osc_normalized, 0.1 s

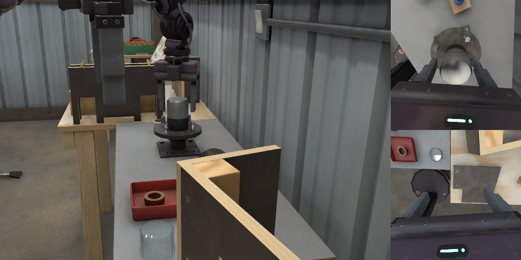R 390 -323 300, 0 0 -100, 14 -99 0, 110. L 538 227 124, 0 0 -100, 93 -37 0, 73. Base. Camera 414 -759 382, 16 94 -31, 99 -17 1

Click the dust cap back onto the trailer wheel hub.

[0.000, 0.000, 0.000, 0.000, 0.000, 0.000, -1.00, -0.001, 0.000, 0.096, 0.000, 0.000, 0.000, -0.64, 0.000, 0.000, 0.000]
